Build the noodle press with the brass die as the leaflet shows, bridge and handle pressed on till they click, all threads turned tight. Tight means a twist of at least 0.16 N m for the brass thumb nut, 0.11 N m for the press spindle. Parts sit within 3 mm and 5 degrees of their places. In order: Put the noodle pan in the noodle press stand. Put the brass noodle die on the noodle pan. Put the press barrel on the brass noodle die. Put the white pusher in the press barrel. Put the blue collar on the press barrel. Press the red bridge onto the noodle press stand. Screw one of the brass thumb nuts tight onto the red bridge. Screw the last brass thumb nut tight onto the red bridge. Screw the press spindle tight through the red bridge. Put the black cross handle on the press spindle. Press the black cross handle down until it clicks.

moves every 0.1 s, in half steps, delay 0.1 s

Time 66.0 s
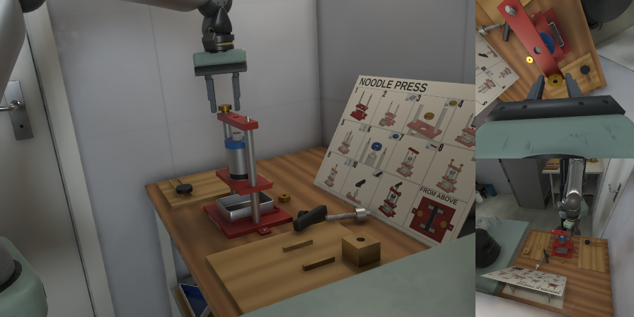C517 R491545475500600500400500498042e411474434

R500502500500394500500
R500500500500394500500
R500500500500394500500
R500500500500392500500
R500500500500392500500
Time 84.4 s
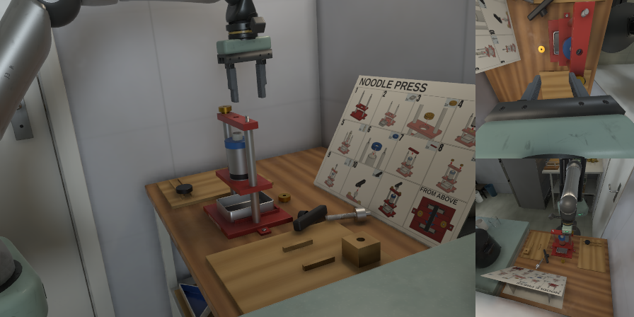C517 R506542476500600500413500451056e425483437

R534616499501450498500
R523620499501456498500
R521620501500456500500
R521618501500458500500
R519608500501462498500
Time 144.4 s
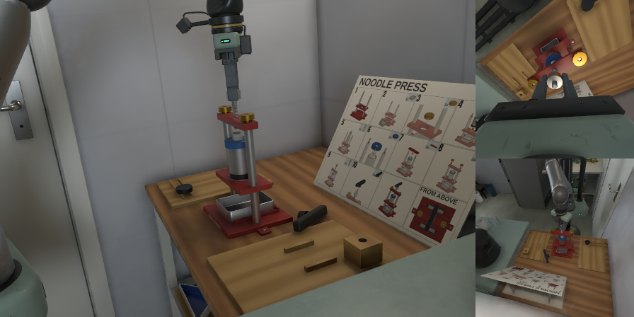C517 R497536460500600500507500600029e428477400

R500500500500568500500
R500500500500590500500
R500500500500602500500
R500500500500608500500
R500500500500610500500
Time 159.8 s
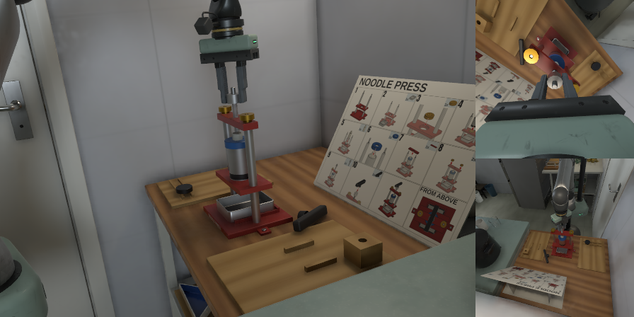C517 R496538460500600500407500538029e415472421

hold
hold
hold
hold
hold
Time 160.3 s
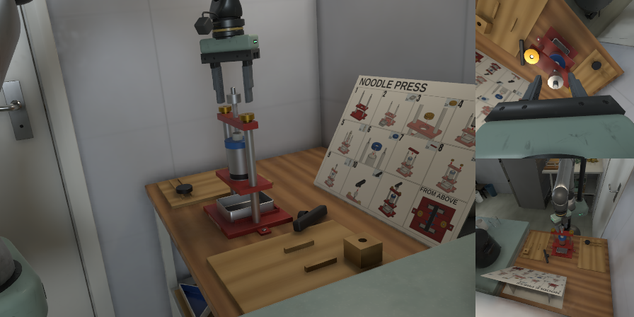C517 R497538460500600500408500539053e415472422

R497472501
R501446498500496500500
R511448487501484498500
R525468470503466497500e509498480
R541492446503438492500e515500467
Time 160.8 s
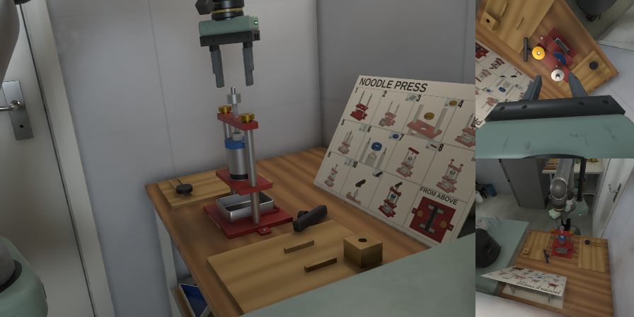C517 R498529458501600500405501531053e415472421

R557514424504416489500
R565528418502406486500
R562530420499402485483
R554540432497402482500
R546552444496402482500
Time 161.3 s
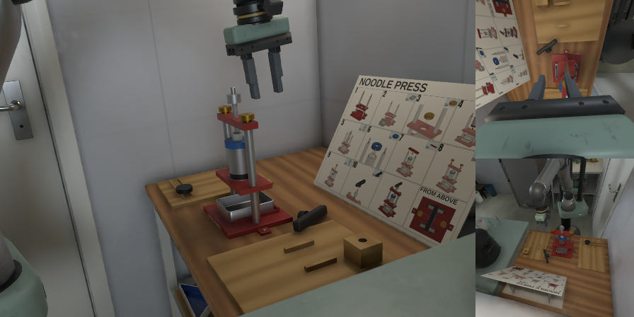C517 R514534438510599506414512450036e421473411

R532570460492402480500
R520586477492404479500
R509596490490404478500
R505604497487404477500
R504608501485406474500e520512466
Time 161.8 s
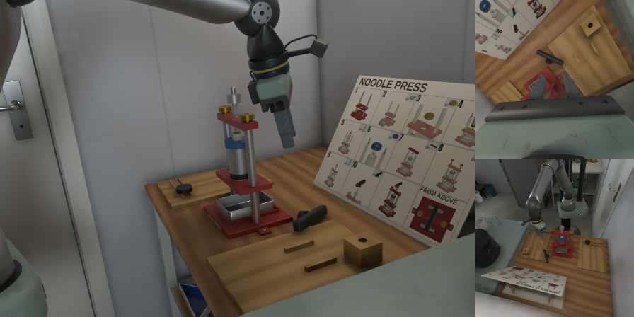C517 R521557430520597513492515402036e424475403

R502608501483406473500e526518460
R502604501482410473500e532524462
R501596503482416473500
R501574503485436480500
R499550502490458486500
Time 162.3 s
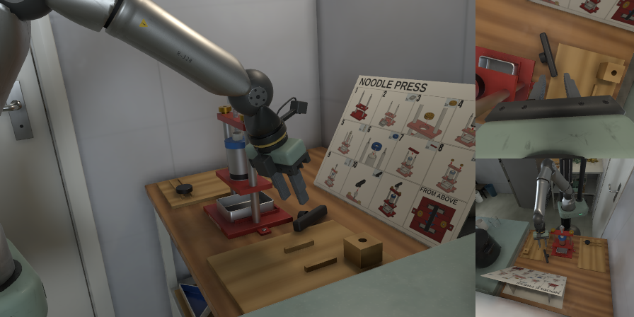C517 R522585431530593520570493429036e432480393

R499524502494478492500
R500506500499494497500
hold
hold
hold
R505520504
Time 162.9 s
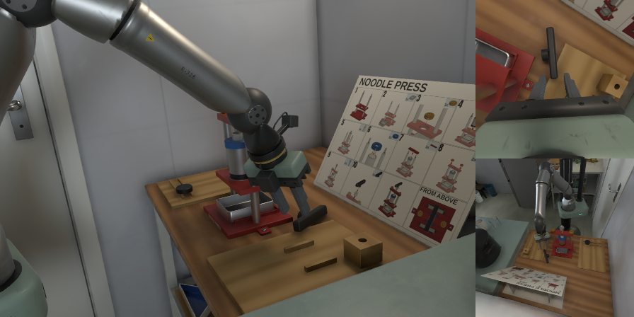C517 R522590431532593521579487440036e435483390

R510540508499500502500
R512544508
R508534507
R505520504
hold
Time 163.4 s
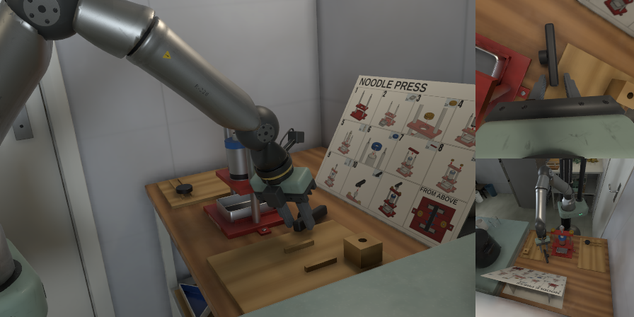C517 R524599433531593521579487440036e441488392

hold
R501500498500500500464
hold
R500500500
hold
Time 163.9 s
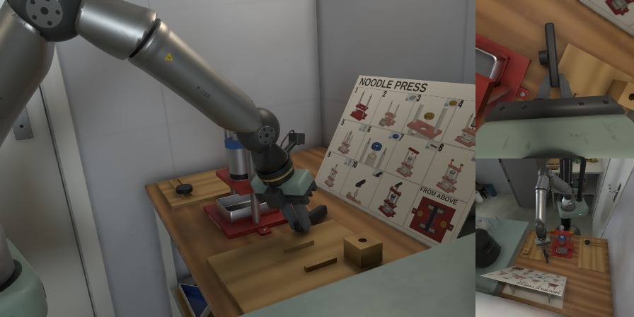C517 R524599433531593521579487440017e441488392

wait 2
R500476500
R500446500
R499416496499500497500
R500396494497502497500
R501380492497502497500
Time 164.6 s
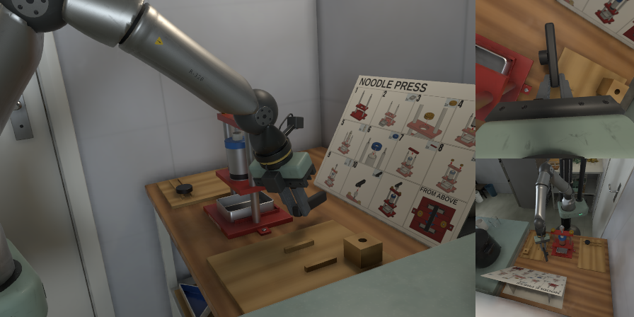C517 R524588432532593520579486440017e436484392

R503376492497502497500
R501374490497502497500
R501374492497502497500
R501374490495502496500
R503374492495502496500
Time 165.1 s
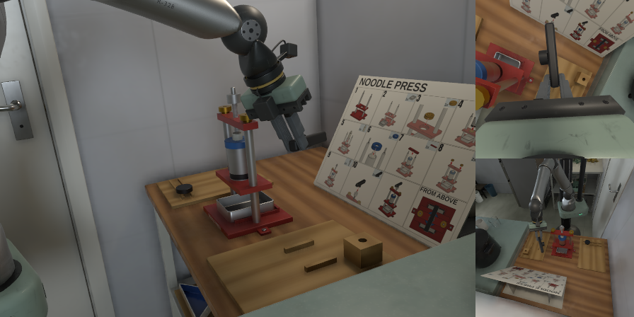C517 R524554430535592516577482438017e421473394

R503374492497502497500
R498378493496502494500e477490505
R484394503482506485500e460482518
R469418517468512477500
R453460533456516468500
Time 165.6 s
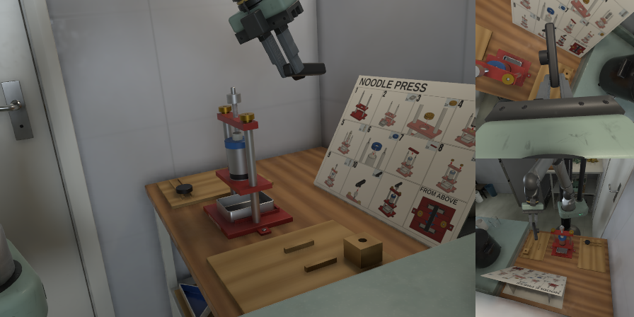C517 R523520428542591507573471438017e412469397

R443496540447516463500
R434514548442516460500
R432522551442516458500
R432522553443516456500
R432520553446516455500
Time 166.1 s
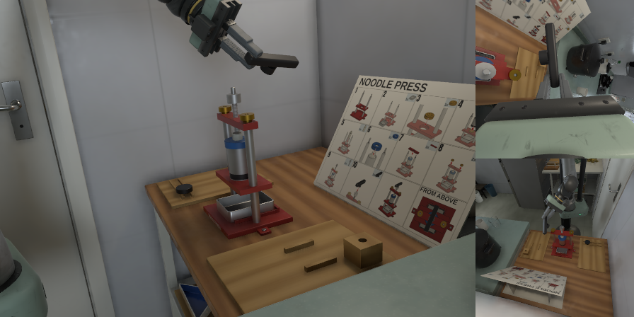C517 R507517439567562460545423455017e396464409

R433518556447514455500
R436518555449512458500
R450514544458508467500e558530555
R465510530471506478500
R481506513487504489500
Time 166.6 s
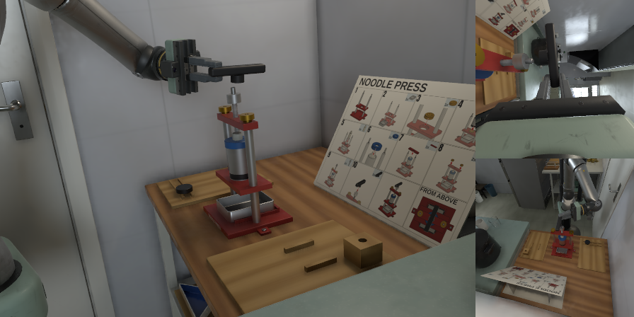C517 R490521453576508435505400494017e408469423

hold
hold
R502502501500500500500
hold
hold
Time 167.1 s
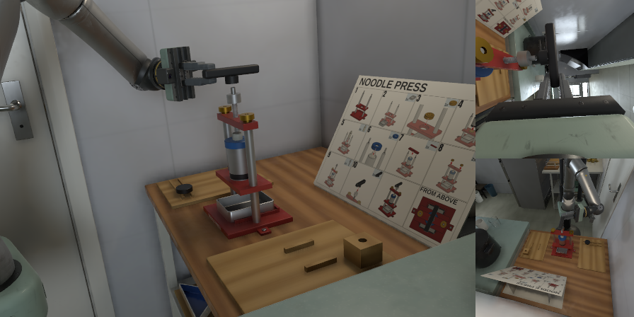C517 R487522455574500433500400500017e410471426

R500508500501500498500
R500516500
R499516502
R499512502
R500508500
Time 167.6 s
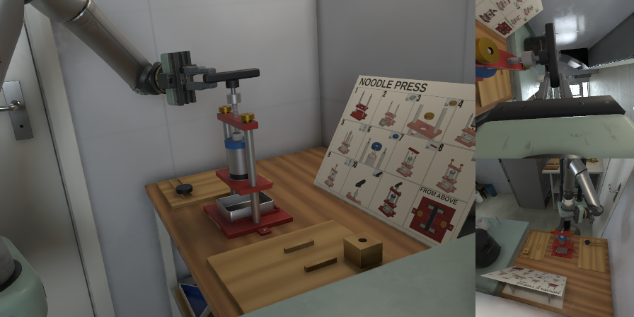C517 R487524455574500433500400500017e412472427

hold
hold
R500508500
R500514500
R500510500
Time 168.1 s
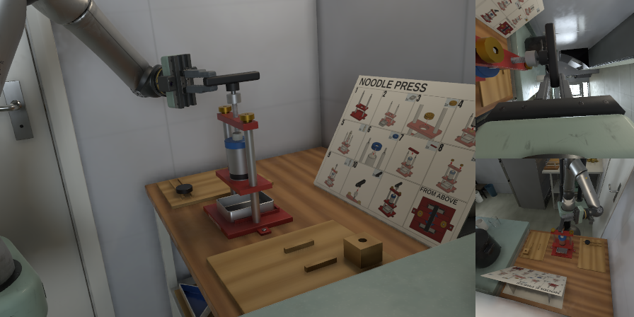C517 R487526455574500433500400500017e413472428

R500504500
hold
hold
R500502500499500502535
hold
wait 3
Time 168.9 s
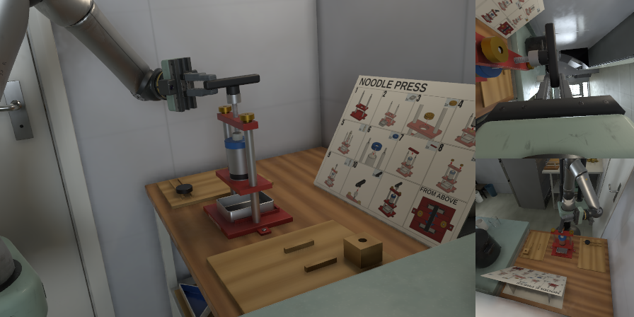C517 R487527455575499433499400500017e413473429

hold
hold
hold
R500500500508502503500
R500502500520506509500
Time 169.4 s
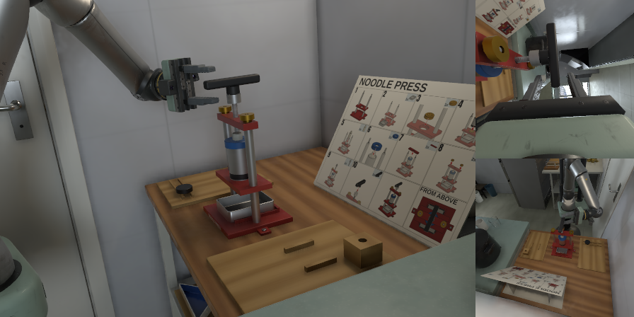C517 R487527455574500433500400499052e413473429

R500502500533510515500
R501502498544514521500
R499504497551514525500
R500504500552514528500
R499502502551514530500
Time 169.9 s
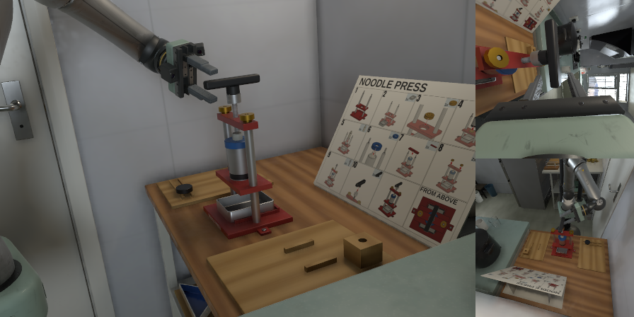C517 R487528455563539433516409462052e409470423

R501504503551514532500
R505502504549512531500e502496469
R515504507548510533500
R524504510549510535500
R530502516551508536500
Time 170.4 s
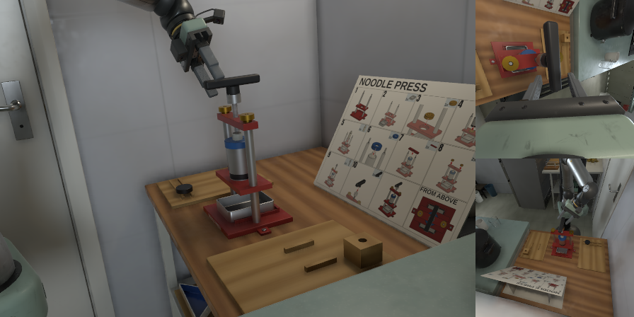C517 R489529456536582456532445423052e408468415

R530502516549506537500
R527502513547506537500
R520502511540504532500
R511502506530500523500
R505502504519500513500
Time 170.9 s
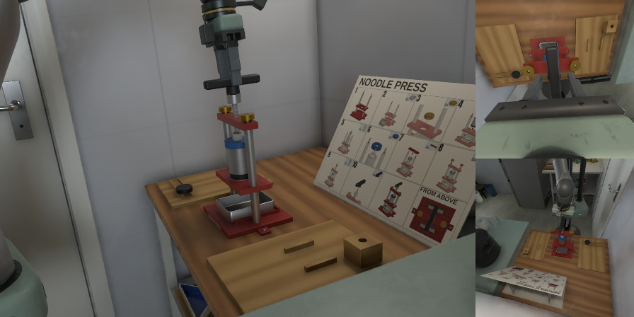C517 R496529460504600495538493408052e421473409

hold
hold
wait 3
R500498500
R500496500499500502460
R500498500499500502460
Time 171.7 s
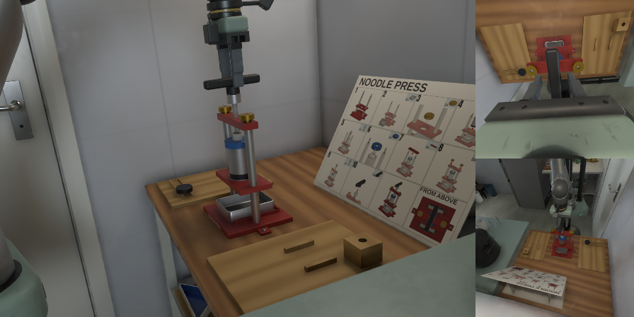C517 R497529460501600500538500407052e423474407

R500500500500500500460
R500500500500500500479
R500502500
R500510500
R500518500
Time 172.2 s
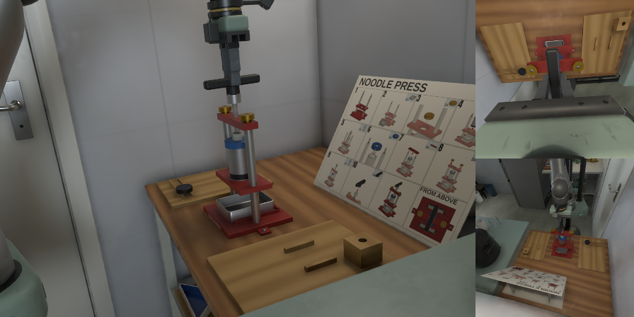C517 R497529460500600500538500407021e423474407

R500520500
hold
hold
R498506499
R498498499
R498494499
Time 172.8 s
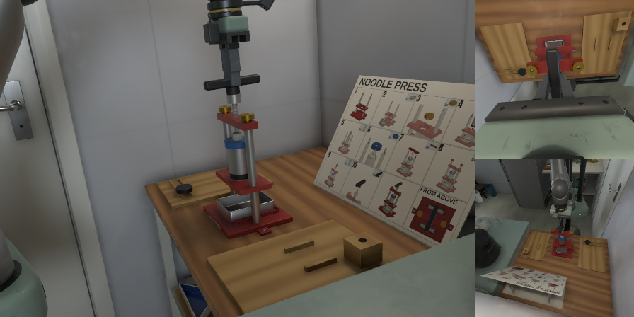C517 R497529460500600500538500407021e423474408

hold
hold
R498498499e503500492
R498500499
hold
R498502499
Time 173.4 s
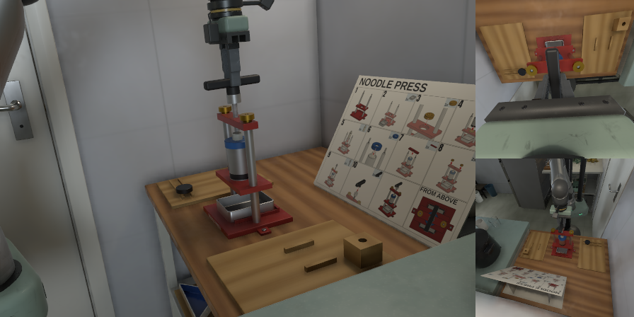C517 R497529460500600500538500407021e424474407

hold
hold
R498502499500500500524
hold
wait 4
R500476500
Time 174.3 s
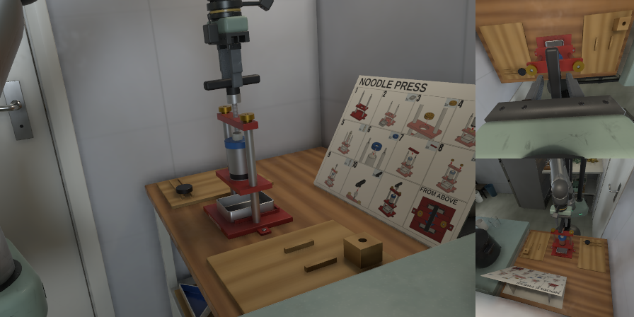C517 R496529460500600500538500407045e423474407

R500452500
R500432500
R502422501
R500434500
R500458500
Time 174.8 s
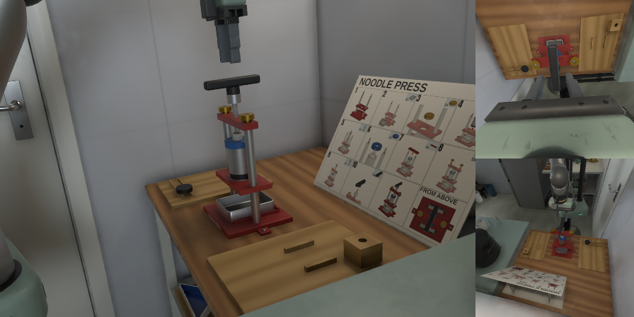C517 R496515460500600500538500407045e424475409

R501480498
R500494500
hold
hold
hold
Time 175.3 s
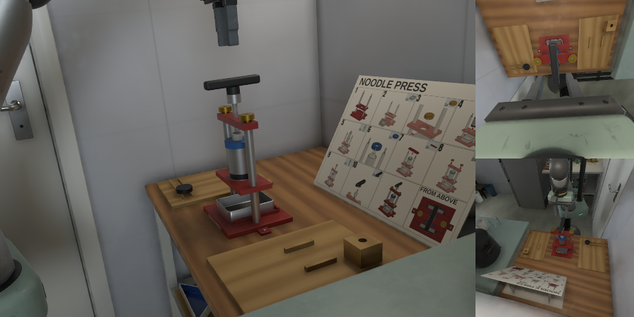C517 R496509460500600500538500407045e425475410

hold
hold
hold
hold
hold
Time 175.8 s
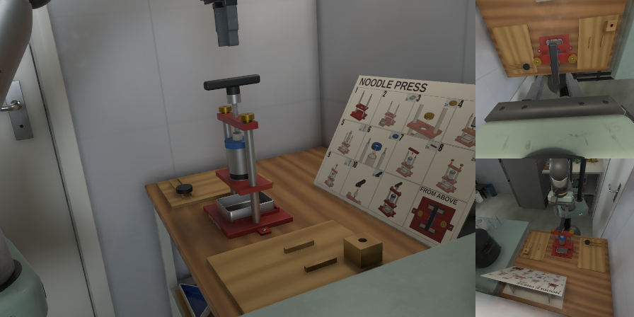C517 R496509460500600500538500407045e425475410

done
